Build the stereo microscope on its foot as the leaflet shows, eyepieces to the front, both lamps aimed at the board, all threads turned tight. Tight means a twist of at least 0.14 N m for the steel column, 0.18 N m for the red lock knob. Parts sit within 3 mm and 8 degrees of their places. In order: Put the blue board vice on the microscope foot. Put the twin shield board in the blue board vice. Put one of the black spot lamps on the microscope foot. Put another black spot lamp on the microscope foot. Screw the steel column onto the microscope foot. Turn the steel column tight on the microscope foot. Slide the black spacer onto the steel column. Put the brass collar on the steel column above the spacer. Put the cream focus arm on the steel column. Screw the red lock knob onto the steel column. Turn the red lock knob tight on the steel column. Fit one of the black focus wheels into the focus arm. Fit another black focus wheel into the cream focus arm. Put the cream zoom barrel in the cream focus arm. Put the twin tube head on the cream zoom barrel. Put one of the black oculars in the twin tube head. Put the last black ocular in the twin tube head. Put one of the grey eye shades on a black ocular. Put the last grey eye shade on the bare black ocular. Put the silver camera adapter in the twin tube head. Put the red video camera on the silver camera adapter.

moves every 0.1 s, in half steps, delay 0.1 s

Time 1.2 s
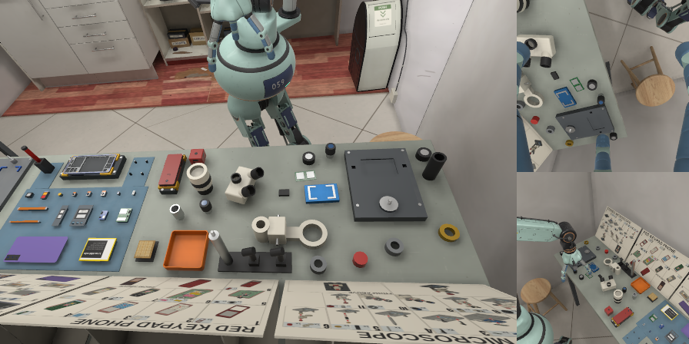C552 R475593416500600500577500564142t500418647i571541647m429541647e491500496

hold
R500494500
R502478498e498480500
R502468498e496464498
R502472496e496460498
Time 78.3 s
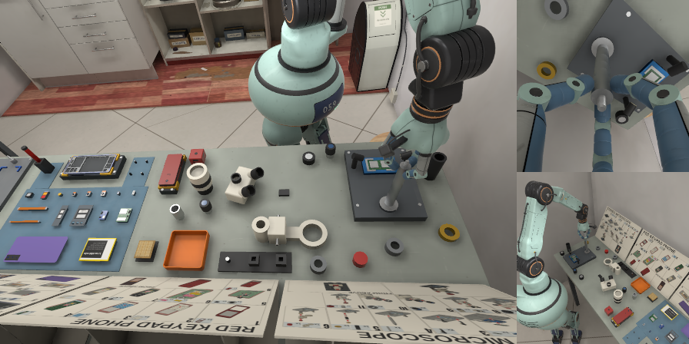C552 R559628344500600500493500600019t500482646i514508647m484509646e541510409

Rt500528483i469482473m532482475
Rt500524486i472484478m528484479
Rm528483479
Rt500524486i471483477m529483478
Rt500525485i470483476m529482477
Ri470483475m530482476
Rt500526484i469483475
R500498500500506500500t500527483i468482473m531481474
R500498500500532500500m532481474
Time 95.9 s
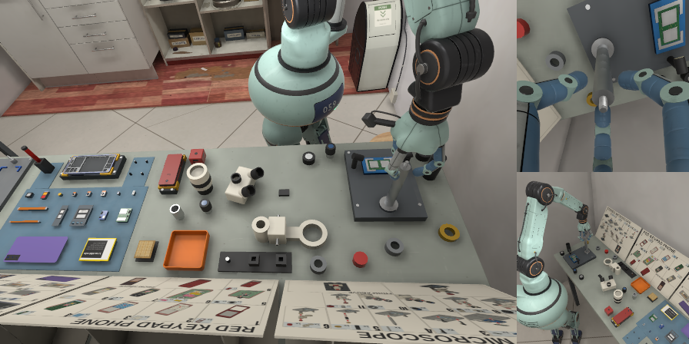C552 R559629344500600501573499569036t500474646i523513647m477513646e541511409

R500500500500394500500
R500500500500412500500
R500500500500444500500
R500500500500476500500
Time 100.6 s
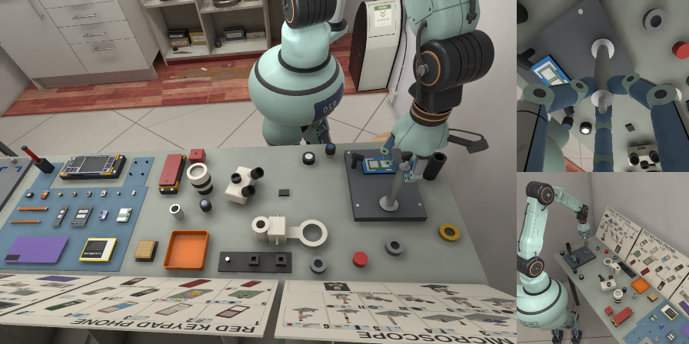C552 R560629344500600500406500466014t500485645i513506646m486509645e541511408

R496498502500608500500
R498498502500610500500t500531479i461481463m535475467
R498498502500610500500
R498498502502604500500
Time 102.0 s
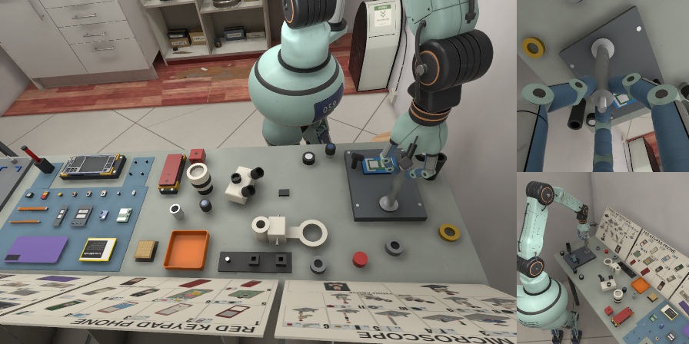C552 R559629344500600500455500589017t500483646i514507647m485509646e541511408

Rt500492500i508505500m493504500
Rt500491500i509506500m493504501
Rt500495500i506504500m496502501
Ri502502500
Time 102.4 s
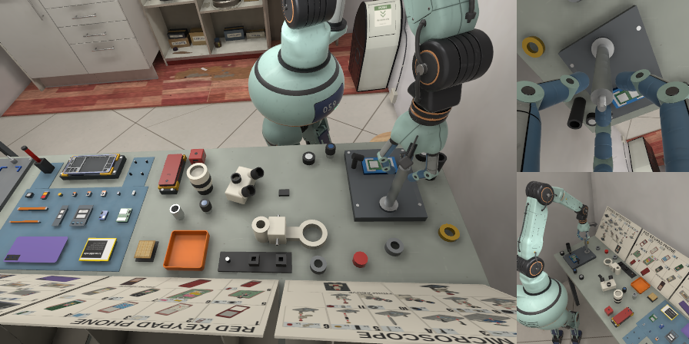C552 R559629344500600500455500589034t500474646i522512647m478513646e541511409

hold
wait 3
R500500500500482500500
R500500500500452500500
R500500500500422500500
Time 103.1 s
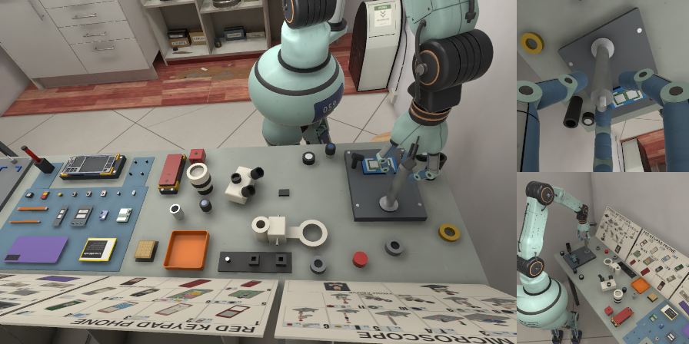C552 R559629344500600500446500584036t500474646i523513647m478513647e541511409

R500500500500400500500
R500500500500388500500
R500498500500384500500
R500498500500386500500
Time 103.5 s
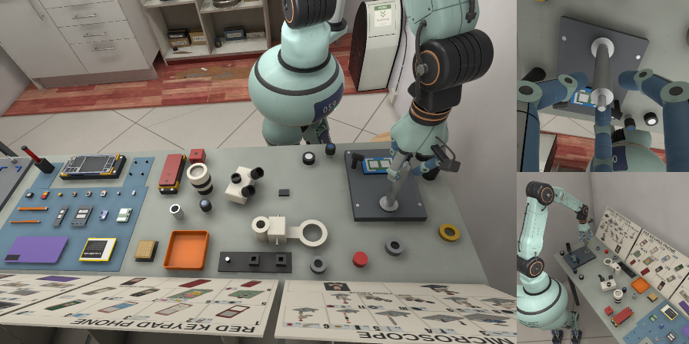C552 R559629344500600500403500523036t500474646i523513647m478513647e541511408

R500500500500386500500
R500500500500386500500
R500500500500384500500
R500500500500384500500
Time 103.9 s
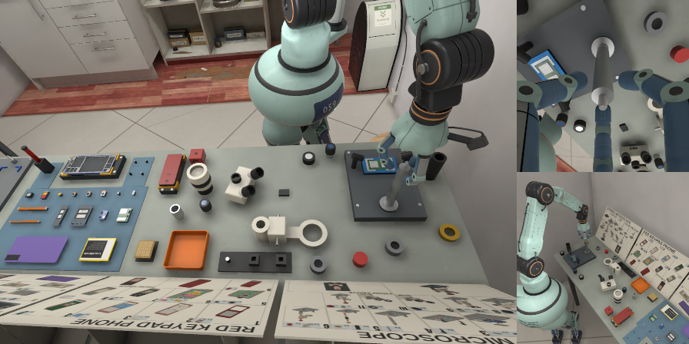C552 R559629344500600500420500440036t500474646i523513647m478513647e541511409

R500500500500386500500
R500500500500384500500
R500500500500386500500
R500500500500396500500
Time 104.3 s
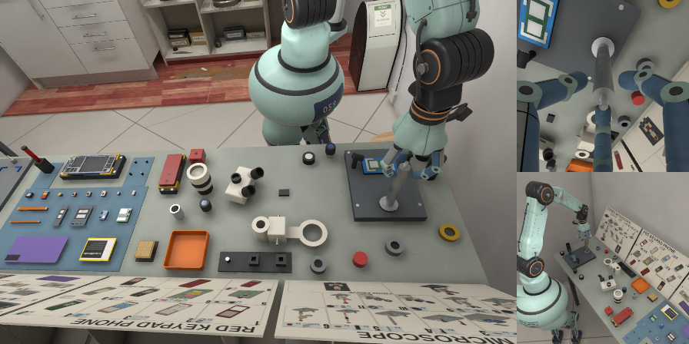C552 R559629344500600500494500400036t500474646i523513647m478513647e541511409

R500500500500414500500
R498500500500444500500
R500500500500476500500
R500500500
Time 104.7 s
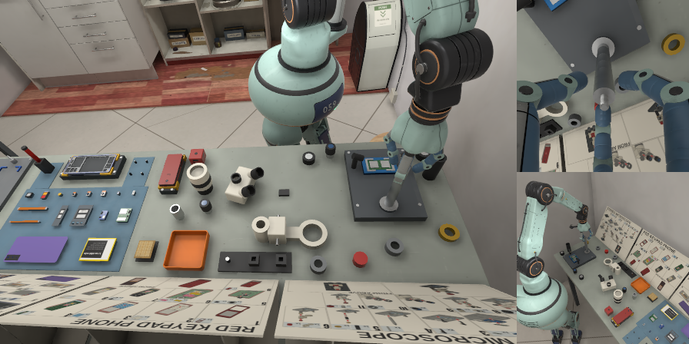C552 R559629344500600500547500412036t500474646i523513647m478513647e541510409

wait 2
Rt500504500i496497500m505497500
hold
Rt500504500i496497500m505497500
Rt500504500i495498500m505497500
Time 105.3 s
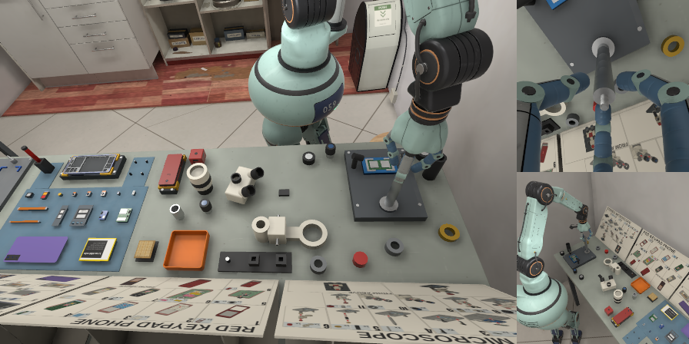C552 R559629344500600500548500412029t500477646i520511647m481511647e541510409

Rt500504500i495498500m505497500
Rt500504501i495498500m505497500
Rt500504501i499500500m501499500
Rt500505500i500500499
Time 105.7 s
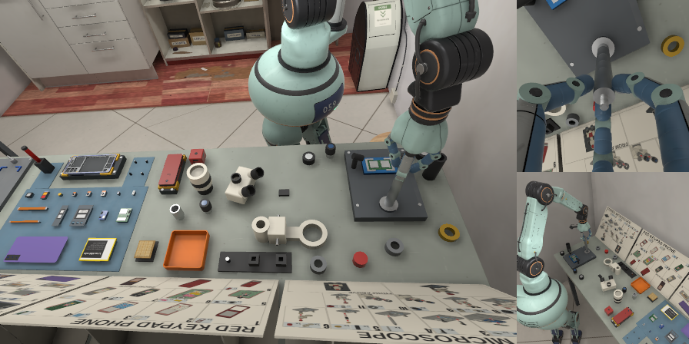C552 R559629344500600500548500412020t500482647i516509647m485509647e541510409

Rt500506497i491494496m510494495
Rt500519489i474485483m527485482
Rt500524485i467481476m533481475
hold
Rt500524485m532482475
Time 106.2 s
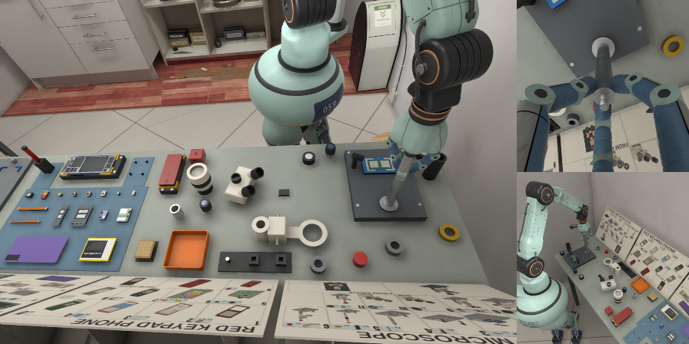C552 R559629344500600500548500412015t500485646i515508646m487507647e541510409

Ri467482475m532482474
Rt500525484i467482474m533481473
Ri466482473m533481472
Rt500526483m534481471
R500500500500516500500i465481471m535480470
R500500500500548500500t500527482i464480470m536480469
R500500500500576500500i463480469m536480468
R500500500500596500500t500529480i462479466m538479465
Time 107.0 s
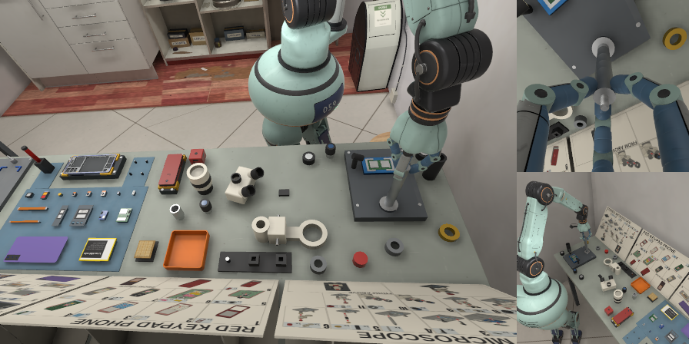C552 R559629344500600500532500405015t500486646i515508646m487508647e541510409

R500500498500598500500t500531478i460478463m539478462
R500500498500580500500
R500498498500560500500
R500496498500546500500
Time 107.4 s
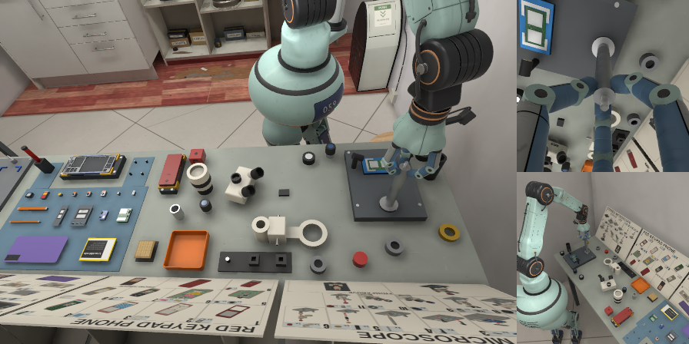C552 R559629344500600500466500406014t500486646i515508646m488507646e541511409

R500496498500536500500
R500494498500534500500
R498494498500534500500
R498494498500532500500
